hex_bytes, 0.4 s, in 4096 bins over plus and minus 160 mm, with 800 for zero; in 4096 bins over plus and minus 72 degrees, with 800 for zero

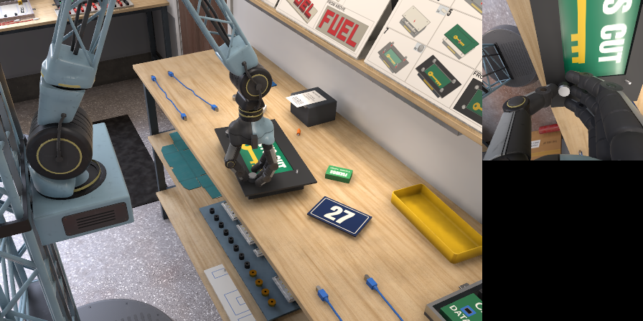R 14 791 1069, 0 100 0, 99 0 13, 20, tips 0 -20 175, 30 14 176, 0 23 179, -30 15 176. Camera 869, -1 57 82, 100 2 0

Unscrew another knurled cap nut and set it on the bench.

7F77FC8007FE80835AF6B8007D480A80080B80C80081681180080B80C
